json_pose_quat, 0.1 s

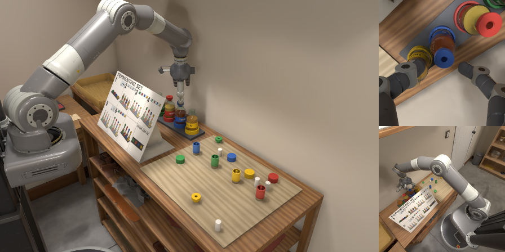R 673 326 179, 2 3 -100, 43 90 4, 49, tips 0 -37 176, 30 122 160, 0 35 178, -30 125 157. Base. Camera 140 -897 796, 37 78 -50, 91 -42 1
{"arm": {"position": [0.673, 0.326, 0.179], "rotation": [0.005, 0.222, 0.975, 0.017], "gripper": 0.049, "thumb": [0.000, -0.037, 0.176], "index": [0.030, 0.122, 0.160], "middle": [0.000, 0.035, 0.178], "ring": [-0.030, 0.125, 0.157]}, "base": [0.000, 0.000, 0.000]}

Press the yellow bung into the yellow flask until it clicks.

{"arm": {"position": [0.671, 0.284, 0.193], "rotation": [0.004, 0.223, 0.975, 0.016], "gripper": 0.050, "thumb": [0.000, -0.038, 0.176], "index": [0.030, 0.125, 0.156]}}
